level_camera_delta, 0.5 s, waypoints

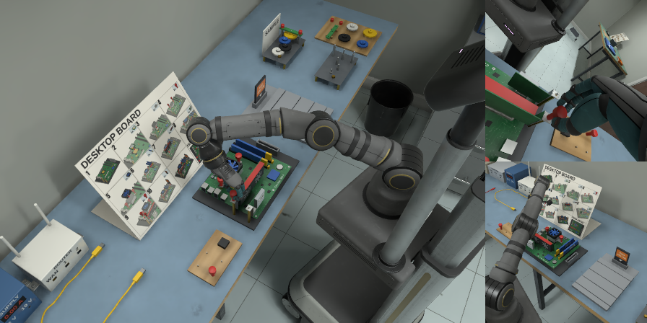R -29 1032 679, -1 100 0, 72 0 -69, 17, tips 13 24 104, 21 54 106, 5 54 106. Base. Camera 1157, 0 79 61, 100 0 0

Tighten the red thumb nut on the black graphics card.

R501500501500556499483t501510497i499493499m500495498 B500500500
